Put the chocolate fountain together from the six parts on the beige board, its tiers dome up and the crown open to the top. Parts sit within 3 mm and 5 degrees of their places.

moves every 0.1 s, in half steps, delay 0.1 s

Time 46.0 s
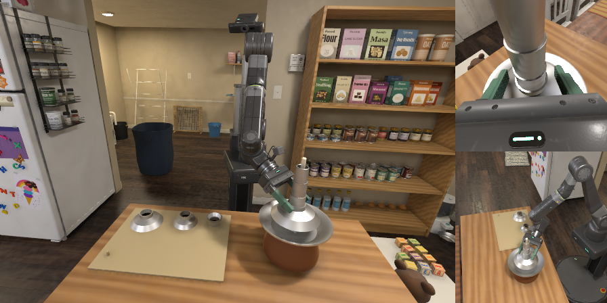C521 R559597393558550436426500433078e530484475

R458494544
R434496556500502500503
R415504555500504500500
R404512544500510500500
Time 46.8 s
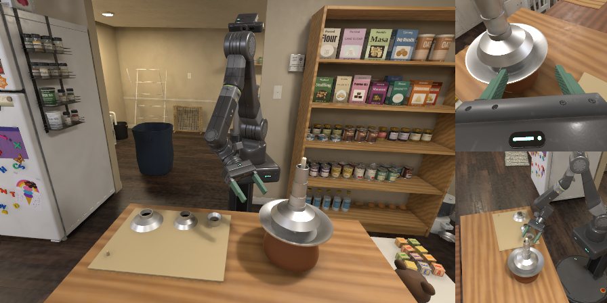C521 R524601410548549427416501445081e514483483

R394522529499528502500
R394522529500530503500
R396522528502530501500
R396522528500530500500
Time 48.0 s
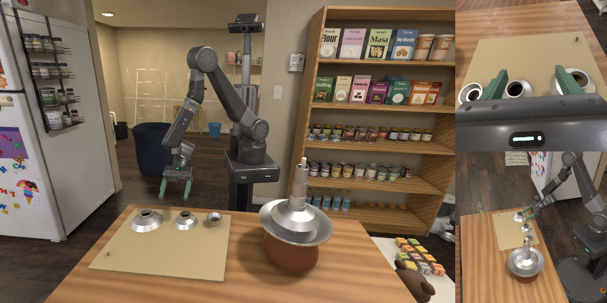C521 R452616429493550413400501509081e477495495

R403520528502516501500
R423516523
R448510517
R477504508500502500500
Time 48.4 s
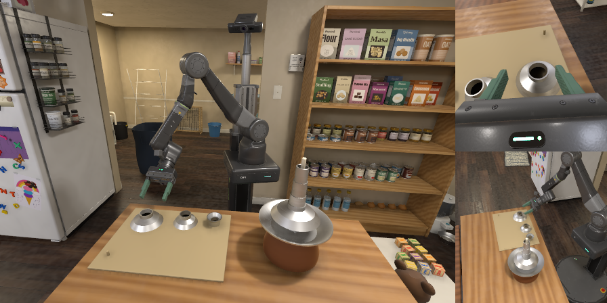C521 R433620435485550415402500518081e468500500

R496500502
hold
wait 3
R501500498
hold
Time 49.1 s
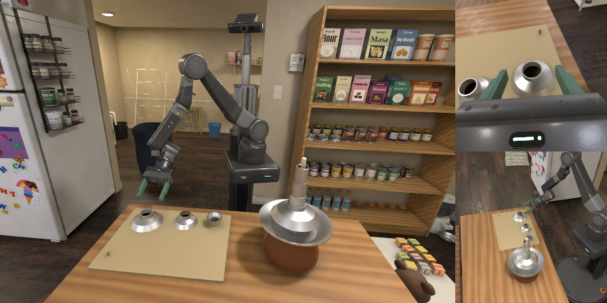C521 R431621435484550415402500519081e467501500

R503500500
hold
hold
R499510487499500502492
R497524473
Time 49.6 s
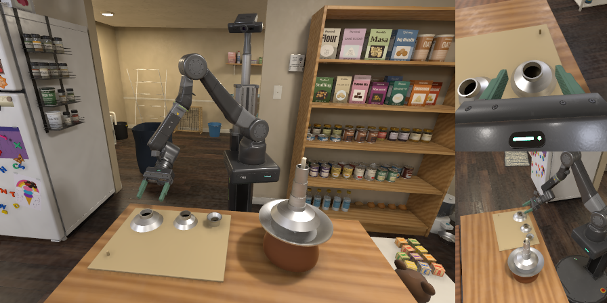C521 R431621435484550415402500519081e467502500

R496532468
R496532468
R497526473
R499520482
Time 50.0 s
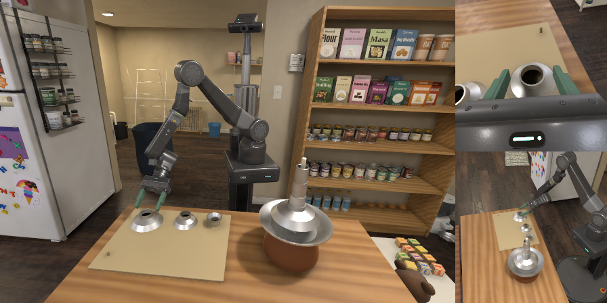C521 R430628427484550415402500519073e463508495

R498512486
R500510490
R501506496
R501500498
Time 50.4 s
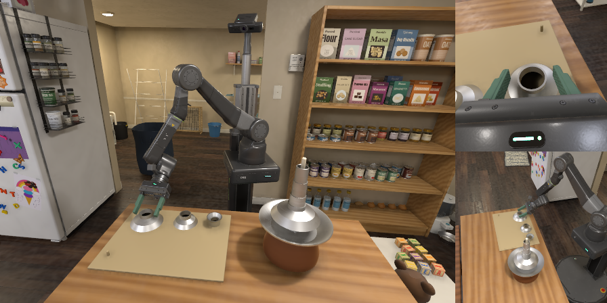C521 R429631424484550415402500519073e462512492

hold
R502498501502500501460
R502498501502500501460
R502498501500500500460
hold
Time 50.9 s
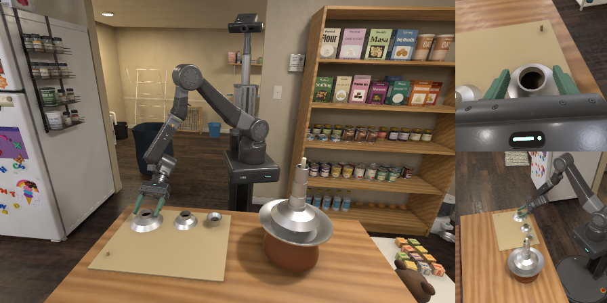C521 R429631424484550415402499519073e462512492

R502498501500500500460
R503498500500500500490
R503498500500500500490
R502498501500500500490
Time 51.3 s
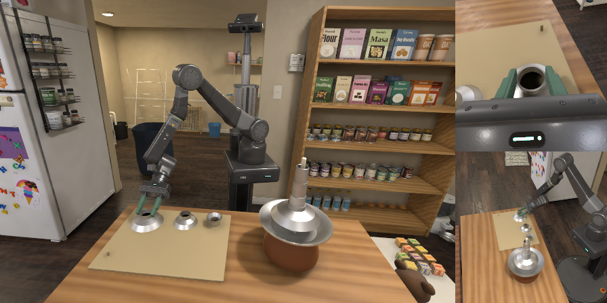C521 R429631424484550415402500519047e462511492

hold
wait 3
R500470500
R502440501
R506414502
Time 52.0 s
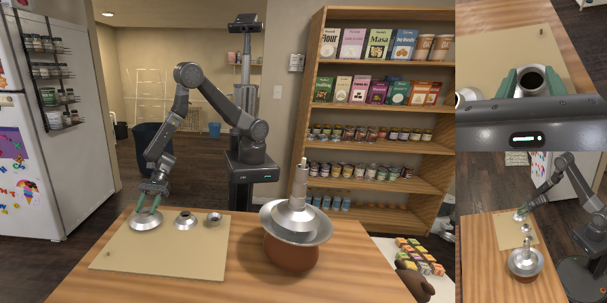C521 R429627424484550415402500519047e463510492

R511400498500496500500
R528398493500492500500
R548406488500488500500
R572422483500484500500
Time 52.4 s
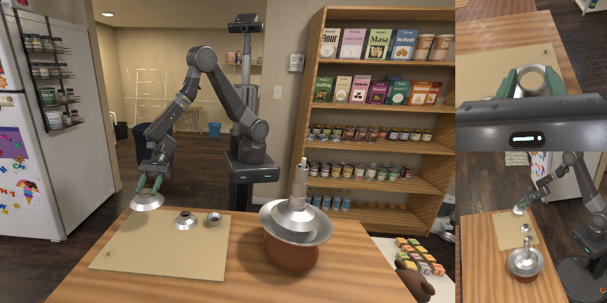C521 R433606423487550414401500515047e476494497

R587436479500482500500
R594442477500480500500
R597444476500478500500
R598446478498476499500
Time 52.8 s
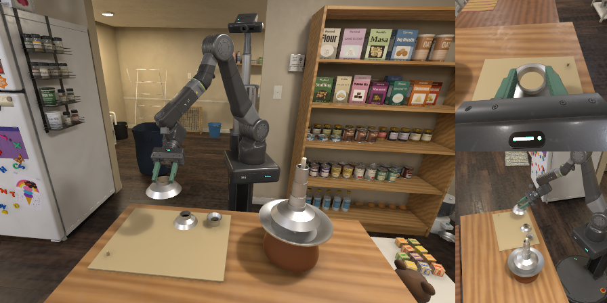C521 R452592418499551414400500501047e492483499

R595446478498476499500
R594446480500478500500
R594446480500478500500
R594446480500478500500
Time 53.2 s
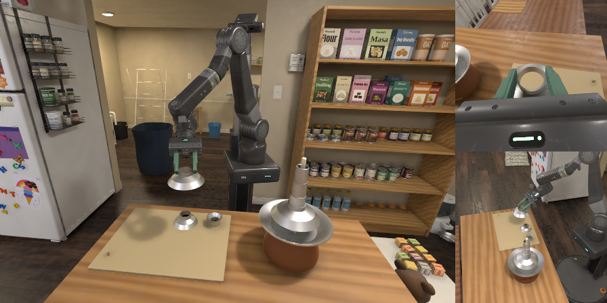C521 R473580413514550415401500483047e506476502

R594448480500478500500
R594448480500478500500
R591448480498478499500
R591450480498480499500
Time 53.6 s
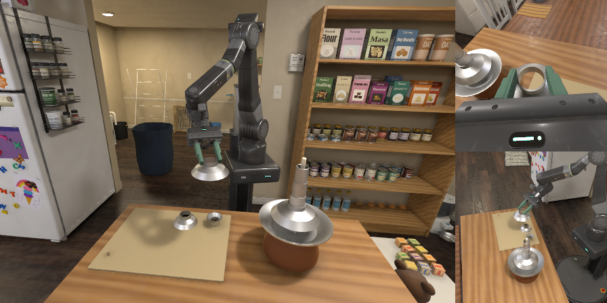C521 R494569408528551418406500467047e519472507

R591452480500480500500
R592452483500478500500
R590452482500478500500
R590454482500480500500
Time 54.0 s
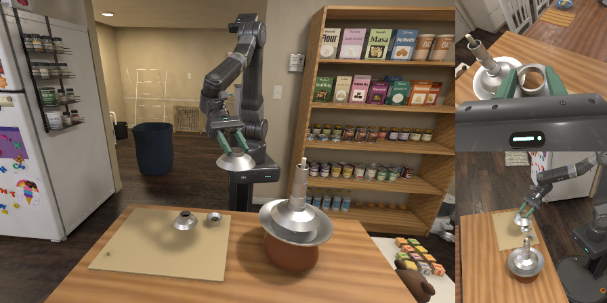C521 R514558404541551424412500453047e527469511

R589454483498480499500
R587456482498480499500
R587460482500482500500
R587464482500486500500
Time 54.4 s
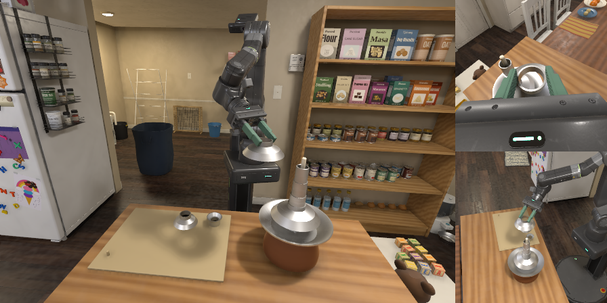C521 R533549399552550431420500440047e532468514

R587470482498488499500
R582488483498490499500
R572508483500494500500
R553530489500496500500
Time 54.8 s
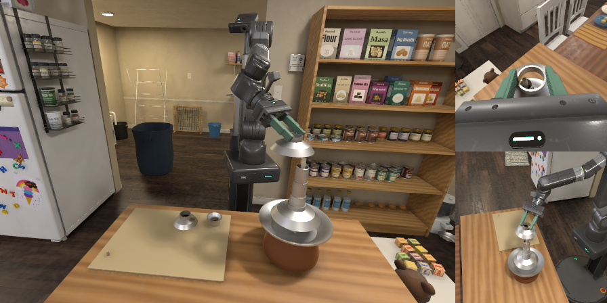C521 R552545395557550435425500433047e536468514

R534544495
R517548497
R507546500
R503540502
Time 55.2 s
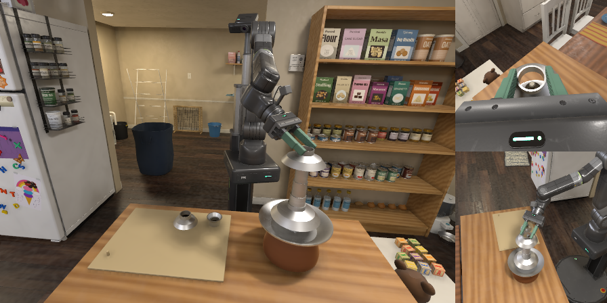C521 R559554393558550436426500432047e537470508

R500532503
R500518503
hold
hold
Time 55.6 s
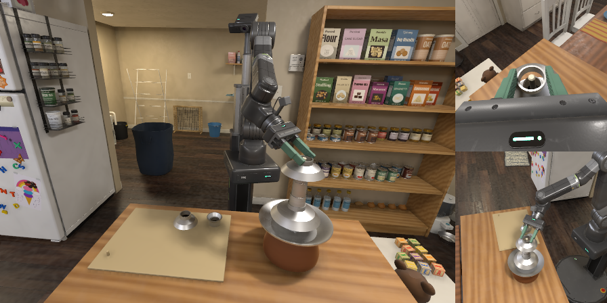C521 R559560393558550436426500433047e537471503

hold
R499498502
R498498503
hold
R498498503
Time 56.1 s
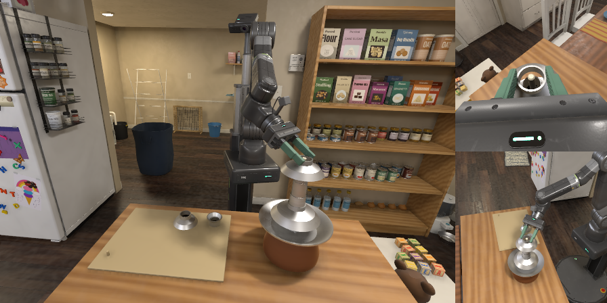C521 R559560393558550436426500433047e536471503

hold
hold
hold
R503518502
R504540501
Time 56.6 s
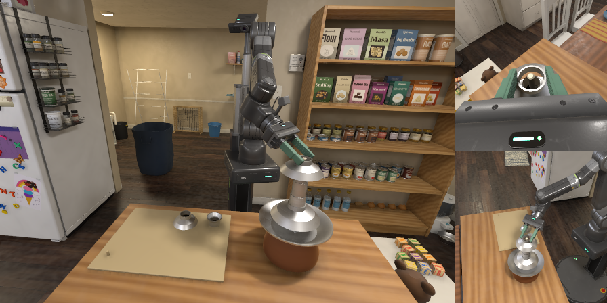C521 R558560394558550436426500433047e536471503

R503550500
R499552502
R500546503
R500540503
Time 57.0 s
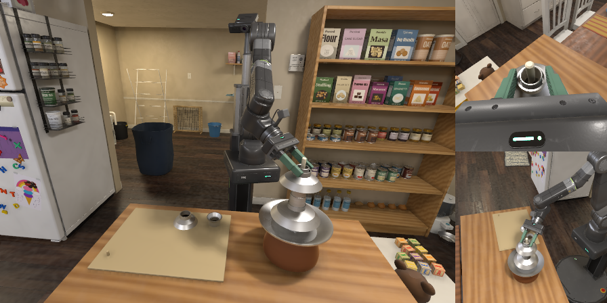C521 R559570393558550436426500433047e535473496

R500538503
R500536503
R500534503
R500530503
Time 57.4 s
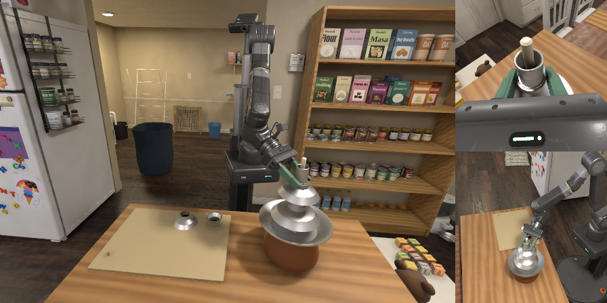C521 R559579393558550436426500433047e534476490

R500522503
R499512502
R500506503
hold
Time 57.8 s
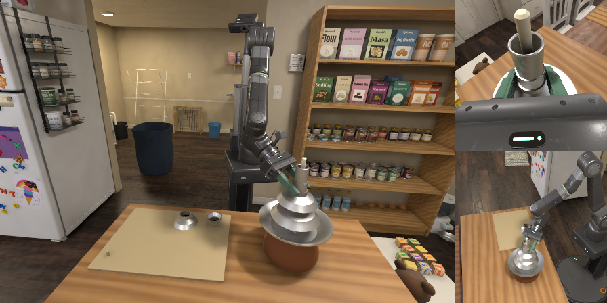C521 R559585393558550436426500433047e533478485

R500500503500500500500
hold
R500498503
hold
hold
hold
R502498501500500500525
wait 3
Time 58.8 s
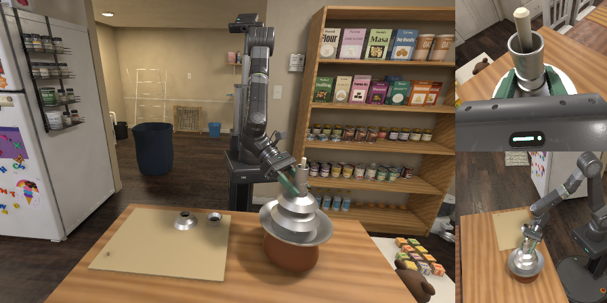C521 R559585393558550436426500433047e533478485

hold
hold
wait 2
R481498523500500500503
R460498545
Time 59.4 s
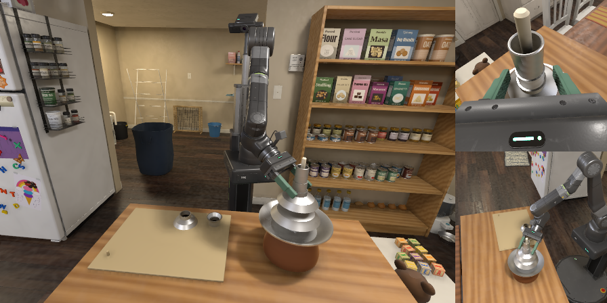C521 R559585393558550436426500433072e533478485

R436502557500504500500
R422512559500506500500
R413526551500512500500
R409538540500520500500
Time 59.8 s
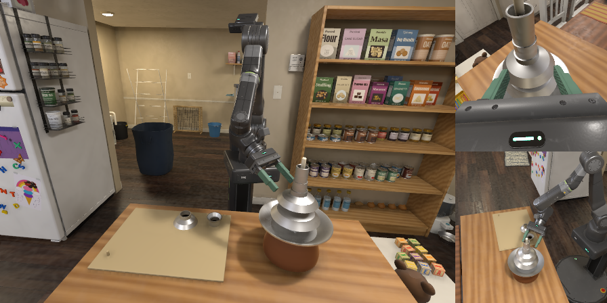C521 R546586405557550435425500434075e527476491

R405544535500526500500
R405542535500528500500
R406542538500528500500
R406542538500528500500
